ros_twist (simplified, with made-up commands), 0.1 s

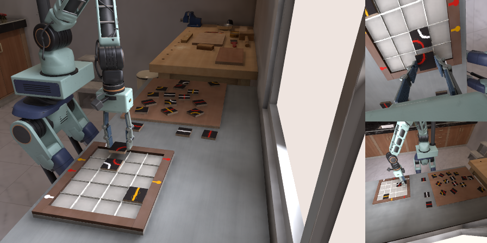R 401 -295 63, 0 1 -100, -100 -1 0, 54. Base. Camera 761 -1087 573, -17 88 -45, 98 19 2

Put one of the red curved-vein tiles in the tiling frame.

twist: {linear: {x: -0.004, y: -0.013, z: -0.014}, angular: {x: 0.03, y: 0.02, z: -0.05}}
gripper: {position: 0.047}
cmd_vel: {linear: {x: 0.000, y: 0.000}, angular: {z: 0.00}}
